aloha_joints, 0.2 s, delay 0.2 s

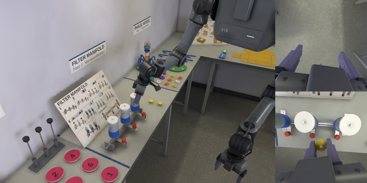R joints 11 14 -16 98 16 -100 52, 508 -281 213, 15 -20 -97, -81 -59 0, 28. L joints 2 0 4 84 5 -85 -8, 438 275 61, 0 0 -100, 0 -100 0, 94. Torso joints 625. Base. Camera 1116 437 904, -54 -63 -56, -76 65 0
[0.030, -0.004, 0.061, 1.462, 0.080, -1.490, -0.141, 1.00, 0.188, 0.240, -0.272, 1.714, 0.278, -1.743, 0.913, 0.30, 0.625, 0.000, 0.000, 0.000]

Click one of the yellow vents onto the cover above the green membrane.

[0.030, -0.005, 0.062, 1.461, 0.080, -1.491, -0.142, 1.00, 0.444, 0.138, -0.240, 1.396, 0.158, -1.624, 0.744, 0.19, 0.625, 0.000, 0.000, 0.000]
